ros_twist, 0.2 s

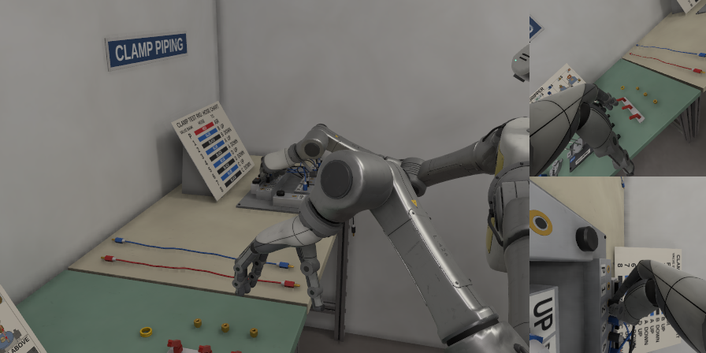R 845 -310 917, 52 -51 -68, 73 68 5, 0, tips 17 39 134, 17 61 135, 7 49 68, -11 47 60. L 402 529 1052, 0 0 -100, -100 0 0, 104, tips 9 10 133, 25 -112 135, 7 -113 135, -11 -113 131. Base. Camera 120 1146 1469, 43 -85 -32, -89 -45 -1

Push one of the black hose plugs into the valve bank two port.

right_twist: {linear: {x: -0.004, y: 0.003, z: 0.034}, angular: {x: 0.00, y: 0.00, z: 0.00}}
right_gripper: {position: 0.000}
right_thumb: {thumb_x: 0.000, thumb_y: 0.000, thumb_z: 0.000}
right_index: {index_x: 0.000, index_y: 0.000, index_z: 0.000}
right_middle: {middle_x: 0.000, middle_y: 0.000, middle_z: 0.000}
right_ring: {ring_x: 0.000, ring_y: 0.000, ring_z: 0.000}
left_twist: {linear: {x: 0.004, y: -0.001, z: -0.001}, angular: {x: 0.00, y: 0.00, z: 0.00}}
left_gripper: {position: 0.104}
left_thumb: {thumb_x: 0.000, thumb_y: 0.000, thumb_z: 0.000}
left_index: {index_x: 0.000, index_y: 0.000, index_z: 0.000}
left_middle: {middle_x: 0.000, middle_y: 0.000, middle_z: 0.000}
left_ring: {ring_x: 0.000, ring_y: 0.000, ring_z: 0.000}
cmd_vel: {linear: {x: 0.000, y: 0.000}, angular: {z: 0.00}}
